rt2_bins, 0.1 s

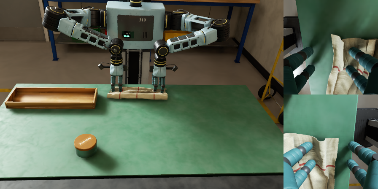R 339 -95 16, -2 0 -100, -100 1 2, 60, tips 19 -39 131, 19 37 131, -19 38 131, -19 -37 131. L 345 118 15, -2 0 -100, 100 0 -2, 60, tips 19 38 131, 19 -37 131, -19 -38 131, -19 36 131. Base. Camera 1448 -42 706, -83 6 -56, 4 100 4

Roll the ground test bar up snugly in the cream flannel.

0 128 128 128 128 128 128 124 128 128 128 128 128 128 128 128 128 128 128 128 128 128 129 128 128 128 137 128 124 128 128 133 128 128 133 128 128 123 128 128 128 128
